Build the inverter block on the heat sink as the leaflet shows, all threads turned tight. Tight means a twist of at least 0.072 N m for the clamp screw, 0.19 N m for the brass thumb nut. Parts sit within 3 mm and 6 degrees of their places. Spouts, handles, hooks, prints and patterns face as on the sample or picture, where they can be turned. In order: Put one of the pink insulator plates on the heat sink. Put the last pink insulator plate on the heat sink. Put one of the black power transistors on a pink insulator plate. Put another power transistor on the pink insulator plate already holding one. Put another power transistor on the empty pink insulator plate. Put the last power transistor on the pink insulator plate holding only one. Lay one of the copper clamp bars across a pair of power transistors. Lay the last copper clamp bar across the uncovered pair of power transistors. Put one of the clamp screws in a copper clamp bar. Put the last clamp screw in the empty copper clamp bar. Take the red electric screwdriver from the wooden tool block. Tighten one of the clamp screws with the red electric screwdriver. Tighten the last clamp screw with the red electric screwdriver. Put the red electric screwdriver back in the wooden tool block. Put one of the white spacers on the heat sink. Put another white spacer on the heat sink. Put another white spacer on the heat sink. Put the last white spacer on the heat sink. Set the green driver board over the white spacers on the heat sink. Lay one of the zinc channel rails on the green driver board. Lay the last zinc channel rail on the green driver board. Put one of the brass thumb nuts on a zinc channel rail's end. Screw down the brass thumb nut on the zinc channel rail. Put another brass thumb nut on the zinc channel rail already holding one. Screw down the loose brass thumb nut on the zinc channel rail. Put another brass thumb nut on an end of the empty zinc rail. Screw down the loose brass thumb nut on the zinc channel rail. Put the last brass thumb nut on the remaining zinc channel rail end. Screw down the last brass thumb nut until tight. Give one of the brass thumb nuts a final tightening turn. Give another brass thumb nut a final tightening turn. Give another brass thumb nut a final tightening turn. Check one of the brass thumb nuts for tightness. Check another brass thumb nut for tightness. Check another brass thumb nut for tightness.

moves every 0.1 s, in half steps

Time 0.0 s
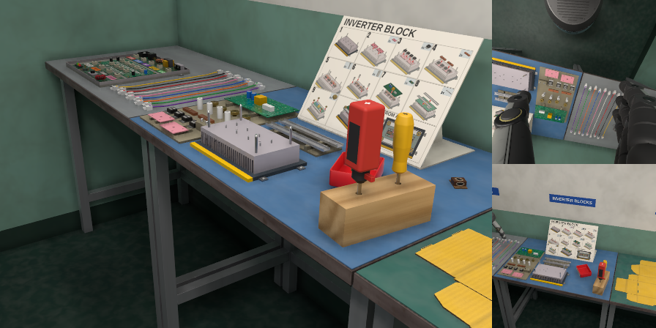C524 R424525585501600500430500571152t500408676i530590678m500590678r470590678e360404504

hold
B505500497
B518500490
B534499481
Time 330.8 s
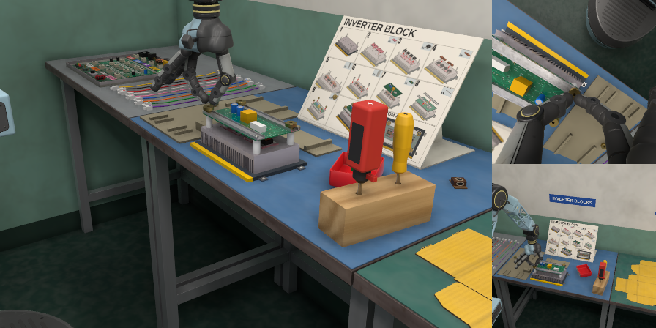C524 R478586546500600499407500536000t500487676i530626655m500510676r470629653e409434505

R500500500502408500500
R500500498500414500500
R500502500500424500500
R500508500500442500500
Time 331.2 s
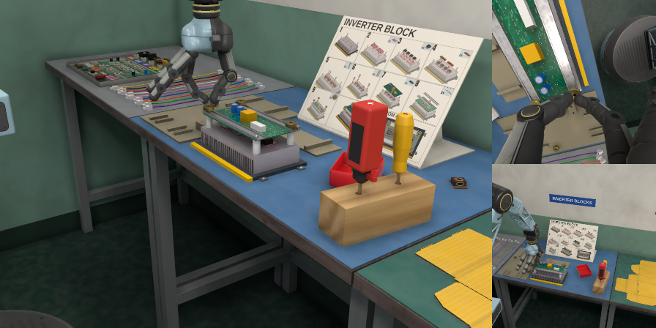C524 R479586546500600500404500472000t500487676i530626655m500510676r470629653e412436498

R500512500500460500500
R500512502500480500500
R500512500502498500500
R500514500502518500500
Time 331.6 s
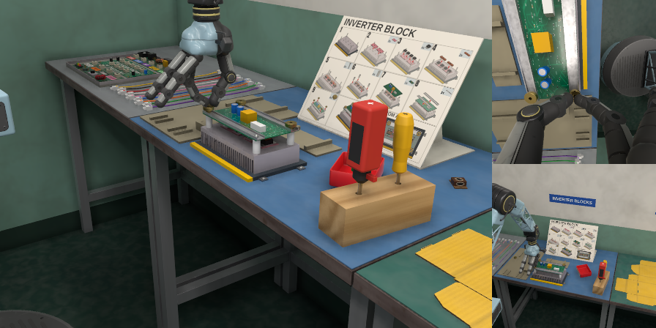C524 R478588546500600500411500455000t500487676i530626655m500510675r470629653e414437496

R500516500500536500500
R500516502498556500500
R500516502500572502500
R500516502500586500500
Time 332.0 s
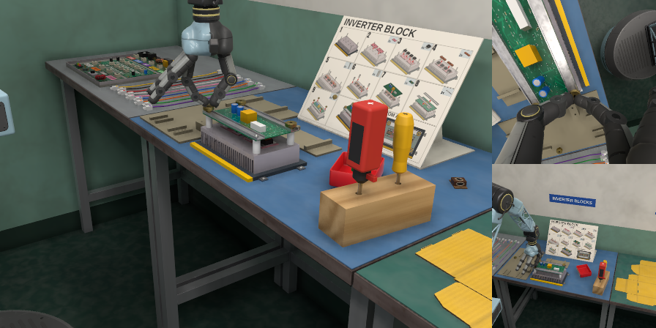C524 R479588546500600500400500491000t500487675i530626655m500510675r470629653e413436500

R500514502500594500500
R498514502498598500500
R500514502500600502500
R498514500500600502500
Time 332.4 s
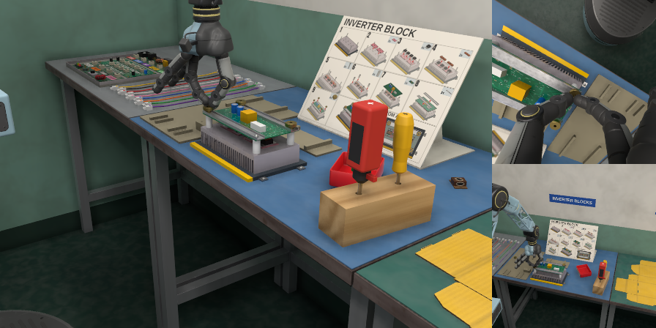C524 R479588546500600500418500557000t500487675i530626655m500509674r470629653e410435507

R498514500500598500500
R498514502498598500500
R498514502500598502500
R498514502500598502500
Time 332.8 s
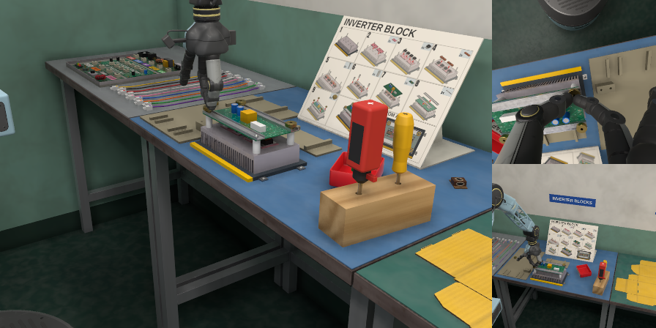C524 R479588546501600500467501594000t500486675i530626655m500508674r470629653e407434514

R498514502500598500500
R497514504500600500500
R497514504500600500500
R498514504500598500500
